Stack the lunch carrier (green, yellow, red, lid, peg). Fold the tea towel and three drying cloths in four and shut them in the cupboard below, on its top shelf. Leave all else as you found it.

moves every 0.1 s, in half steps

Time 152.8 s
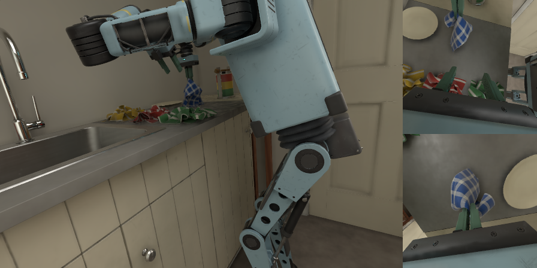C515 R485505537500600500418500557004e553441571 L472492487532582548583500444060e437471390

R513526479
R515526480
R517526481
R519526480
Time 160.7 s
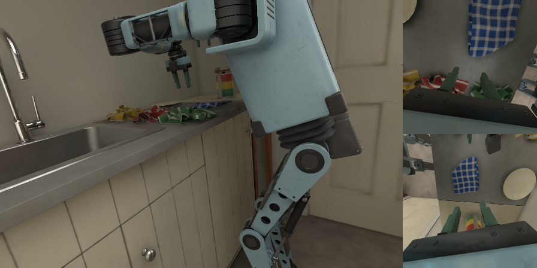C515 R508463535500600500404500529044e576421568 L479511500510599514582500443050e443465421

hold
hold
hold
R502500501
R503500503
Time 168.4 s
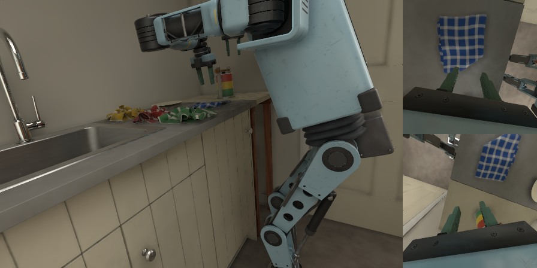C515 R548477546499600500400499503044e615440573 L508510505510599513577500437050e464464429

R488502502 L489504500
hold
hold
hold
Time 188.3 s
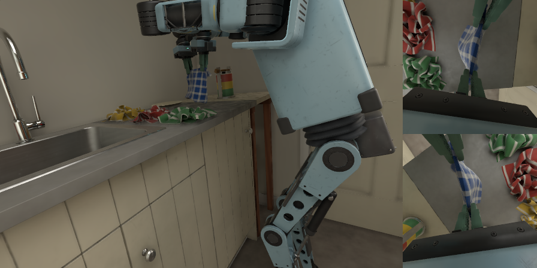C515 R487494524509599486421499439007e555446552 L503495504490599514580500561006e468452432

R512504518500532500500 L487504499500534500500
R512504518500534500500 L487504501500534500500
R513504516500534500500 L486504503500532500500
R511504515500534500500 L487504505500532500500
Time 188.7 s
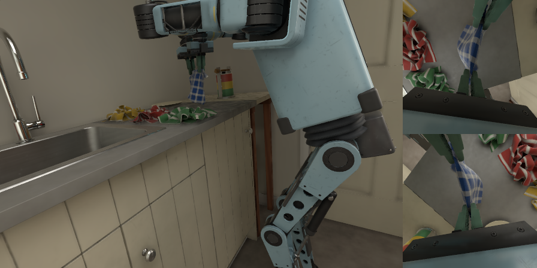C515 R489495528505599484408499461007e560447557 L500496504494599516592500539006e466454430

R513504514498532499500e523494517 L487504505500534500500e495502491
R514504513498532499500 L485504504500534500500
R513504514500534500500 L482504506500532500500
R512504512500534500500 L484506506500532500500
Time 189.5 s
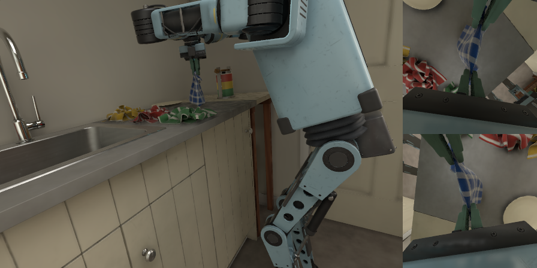C515 R495497533497598483401498511007e570446564 L494498508503599517599499489006e465458427

R514504508498534499500 L486504512500532500500
R515504506498534499500 L486504513502532501500
R515506506500532500500 L486506513500534500500
R513504505500532500500 L485504515499534502500
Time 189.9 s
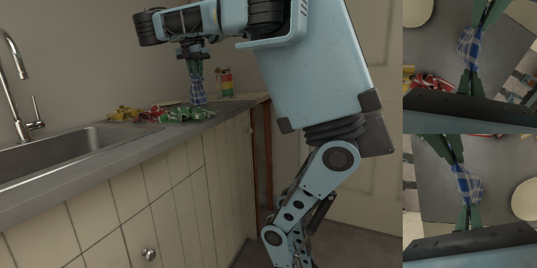C515 R498498534492598484406499535007e575445566 L490499511507598516593499464006e465459429

R512504503500530500500 L487504514499530502500
R506502501500520500500 L492502508500518500500
hold
hold
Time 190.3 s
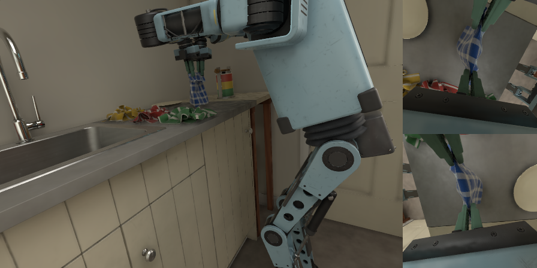C515 R499498535491598485411499546007e578445567 L489499512508599515589499454006e466460430

hold
L499500502
R504502502500506500500 L498502504500508500500
R508506501500516500500 L495506507500518500500
R512512498500520500500 L497512507500520500500
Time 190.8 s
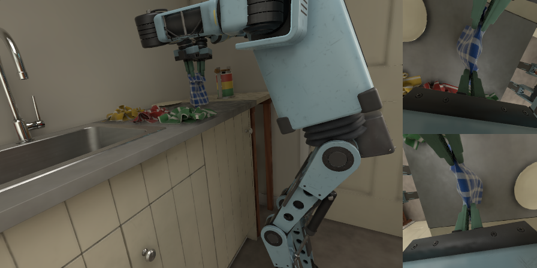C515 R500499535490598485414499551007e579445568 L489500513509599515586500448006e466461431

R513518495500514500500e513500505 L502518501500514500500
R515524491500508500500e509500504 L509524495
R515526489 L511528489500502500500e493508491
R516526487 L516528487
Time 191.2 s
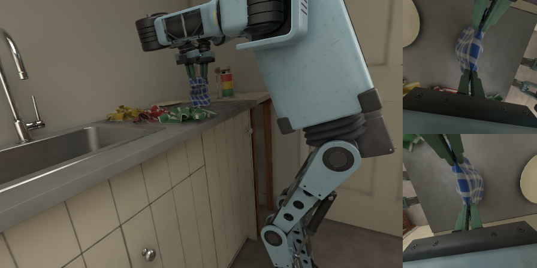C515 R503503533489598486418499557007e581446569 L490505512510598514582500443006e466463430

R519530486 L519528486
R522528485 L522528485
R524528484498500499500 L522528483
R522528483 L522528483
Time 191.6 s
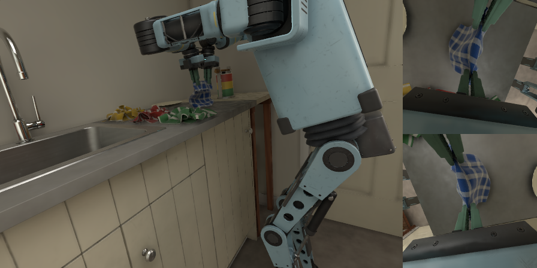C515 R508510530489598486418499557007e583448570 L495511509510599514582500443006e465466428

R522530483 L522528483
R524528484 L524528484
R525526482e511504505 L525528482
R525524482e508498501 L525526482
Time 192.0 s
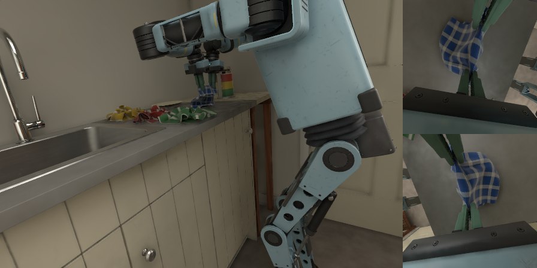C515 R513516526489598486418499557007e585451572 L500517505510598514582500443006e464470427

R526522481e511506505 L526522481
R528520479e509508504 L528520479
R531522478e509508504 L531522478
R530516480 L530516480
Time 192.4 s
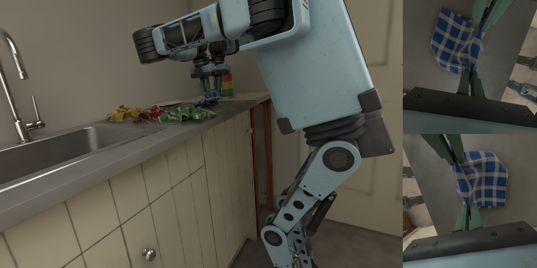C515 R519520522489598486418499557007e588452572 L506521501510598514582500443006e464472425

R531520478 L528520479
R531522478 L529520478
R528518479 L528518479
R530516480 L530518480
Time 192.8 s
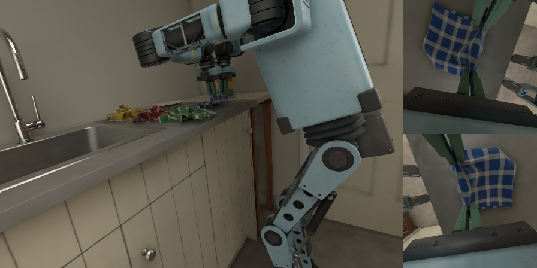C515 R525525517489598486418499557007e590454573 L512525496510598514582500443006e464475424

R530516480 L530518480
R525514482 L525514482
R522510483 L522508483
R519506486 L519506486
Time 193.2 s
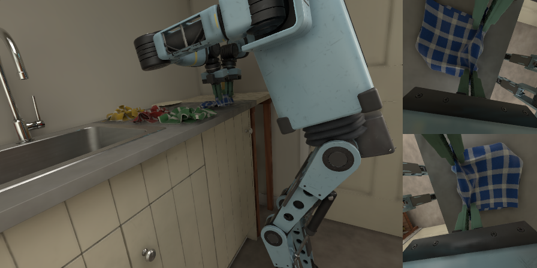C515 R531528514489598486418499557007e591455574 L518528492510598514582500443006e464477424

R518504488e499494497 L518504488
R514504493e499494497 L513502490
R507500494 L507502494
R503500497 L503502497
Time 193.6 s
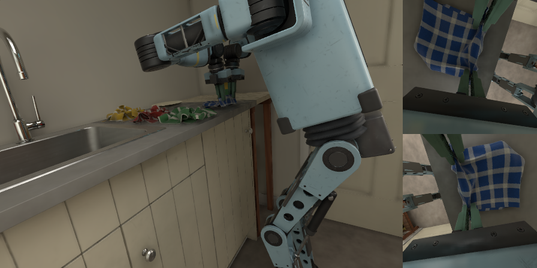C515 R534528512489598486418499557007e591455574 L521529490510598514582500443006e464478425

hold
hold
hold
R497510503 L497508503
R496518505 L494516504
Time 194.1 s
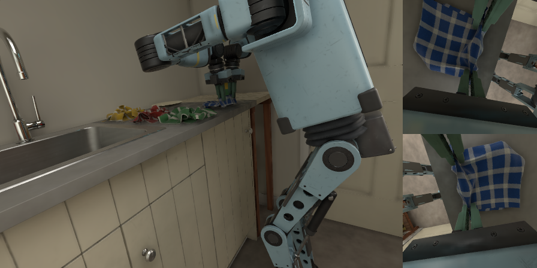C515 R534529512489598486418499557007e591455574 L521530490510598514582499443006e464479425

R494520504 L493522506
R494518504 L493520506
R497516503 L497516503
R500514500 L500512500e500498500
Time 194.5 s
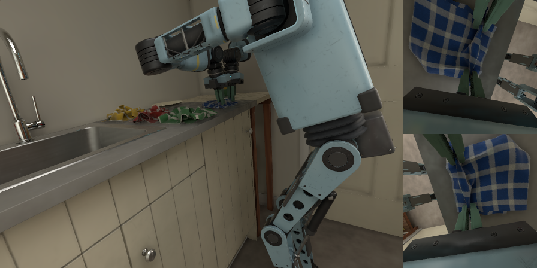C515 R533533513489598486418499557007e590458574 L520534491511598514582499443006e465481424

R500512500 L501512498
R500510500 L500510500
L500506500
hold
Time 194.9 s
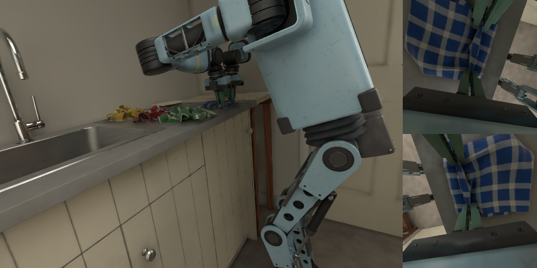C515 R533535512489598486418499557007e590459574 L520536491510598514582499443006e465481424

R500504500
hold
L500502500
hold
L500504500
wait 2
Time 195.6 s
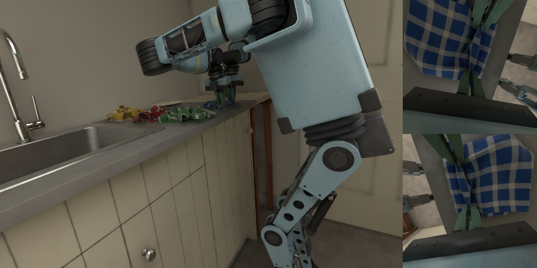C515 R533535512489598486418499557007e590459574 L520536491510598514582500443006e465481424

L501504503
R502504501500500500506 L502504501500500500507
R503504497 L503504497
R507504494501500498508 L506502496500500500507
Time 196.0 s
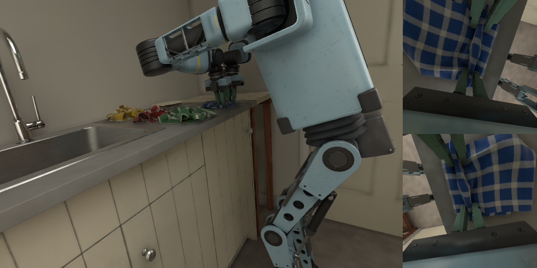C515 R533535512488598486418499557013e590459574 L521537491510598514582500443013e465482424

R509502493 L509502495
R509502493500500500507 L509504493500500500507
R509504493 L509504493
R510504491500500500507 L509506493500500500507
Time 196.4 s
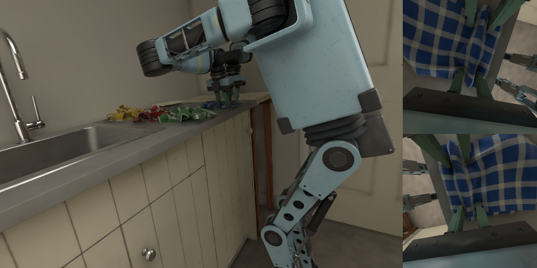C515 R535535511489598486418498557033e590459574 L523537490510598514582500443033e465482424

R510504491 L509506493
R509504493498500499507 L508504492500500500507
R509504493 L509504493
R509504493500500500508 L509506495498500499506
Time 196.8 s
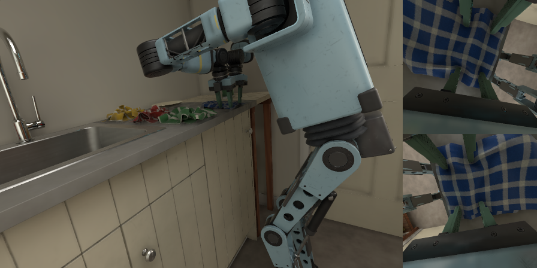C515 R537535509489598486418499557047e590459574 L525537488510598515582500443047e465482424

R511504494 L509506493
R509504493500500500507 L509504493498500499508
R510504491 L510504491
R510504491 L508506492
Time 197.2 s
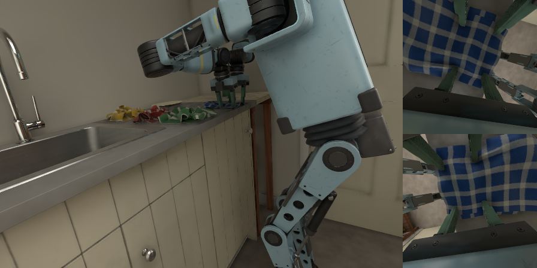C515 R539535508488598486418499557054e590459574 L526537487510598514582500443055e465483425

hold
hold
R502504501 L501504498
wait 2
R502500501 L500502500
R502494501 L500496500
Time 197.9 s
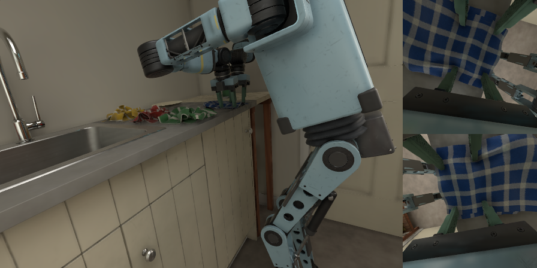C515 R539535508489598486418499557054e591460574 L527537486510598514582500443055e465483425

R499482502 L499482502
R497470501 L497470501
R497462503500502500500 L493462501500498500500
R493460506500506500504 L485460500503494499500
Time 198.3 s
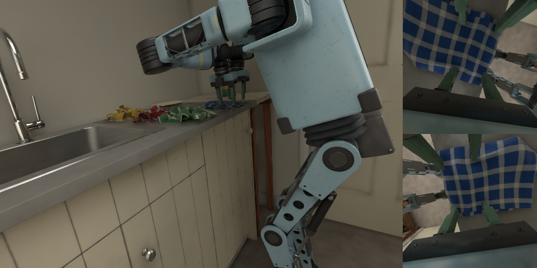C515 R539531508489598486418499557055e592456574 L526532487510599514582500443055e465480425

R489460511497514501500 L470458498504488500500
R485460515497522503503 L458460497504480500500
R481460520496526505500 L448460500505476498500
R480462522498528506504 L444460498505474498500
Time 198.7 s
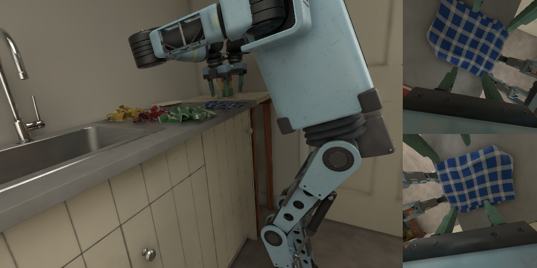C515 R536521511484598486428498569062e596453575 L518522486509598519589501455055e461475419

R480462522498530506500e518480499 L441460496505472498500
R480462522496532505504e518480499 L441462496507472499503
R478462521496530505500e517484501 L441462496507472499500
R480464522496530505503e515488500 L441462496507472499500
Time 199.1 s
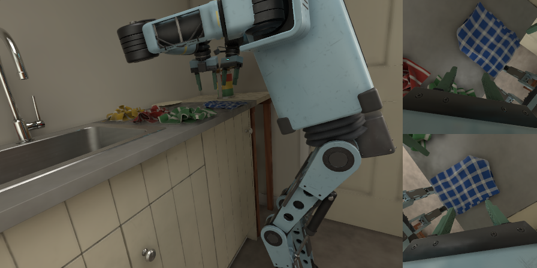C515 R532512516477597487445498584070e600449575 L505514485505597525597501475058e458471409

R479460524498530506500e513486499 L441460496507472499500
R479462524498530504504e510484498 L441460496505472498500e493476465
R480462522496530505500e509480495 L441460496505472498500
R480462522496530505503e510484498 L442460497507472499500
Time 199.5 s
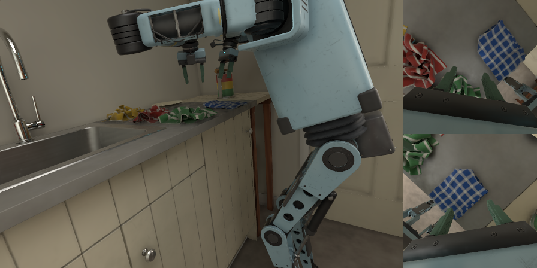C515 R527503521471595491466499594077e603445574 L491504485501595530600501496058e456466401

R482468521497528503500 L447468497505474498500
R483470519498524504500 L451468497504476500500
R488478512498516504500 L467478497504484502500
R495488507499508502500 L481488498502492501500
